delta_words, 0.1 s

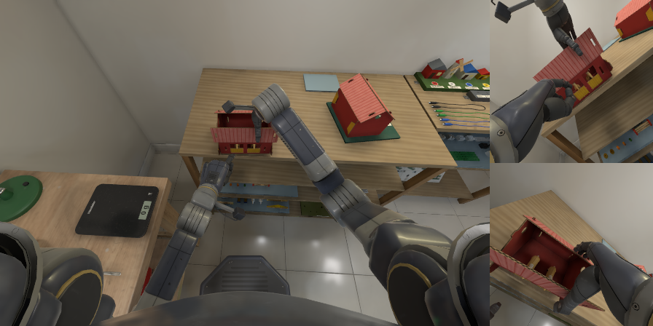R 44 508 474, 0 100 4, 0 -4 100, 96, tips 16 -17 120, 21 114 119, 4 115 120, -12 114 117, -28 108 100. L -65 590 330, 10 85 51, -19 52 -83, 0, tips 32 -78 95, 29 -110 122, 5 -40 64, -10 -38 59, -22 -37 54. Base. Head 0 58. Camera 1509, 0 85 53, 100 0 0

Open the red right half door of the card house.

R down 5 near 2 tipnear 1t500501500i500497501m500496501r500501500 L right 26 down 10 away 1 tipaway 2 ccw 5 tipright 1t500500500i500500500m500500500r500500500l500500500 B500500500 E500500
